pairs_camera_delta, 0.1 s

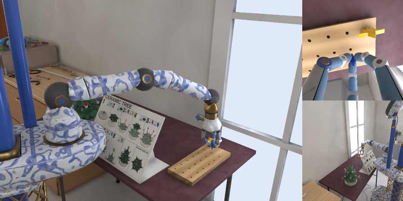R 297 213 1371, 10 91 40, 99 -14 6, 8, tips 0 -11 146, 11 6 147, -12 6 146. Base. Camera 1514, 1 -93 -37

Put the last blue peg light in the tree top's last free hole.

position x=-4 y=-12 z=-2 grip=-8 thumb thumb_x=+0 thumb_y=+8 thumb_z=-4 index index_x=-11 index_y=-6 index_z=-6 middle middle_x=+10 middle_y=-5 middle_z=-6 | base forward=+0 left=+0 turn_left=+0.0
